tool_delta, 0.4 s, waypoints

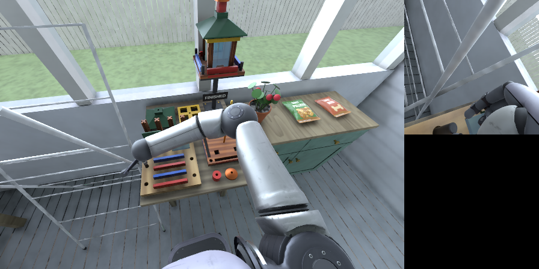R -252 559 314, 0 100 0, -66 0 75, 14, tips 12 21 105, 13 58 105, 5 36 62, -8 34 56. Base. Head -15 51. Camera 1440, 0 78 63, 100 0 0

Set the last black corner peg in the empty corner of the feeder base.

R500499528500500500499t500500499i499500500m500500500r500500501 B500500500
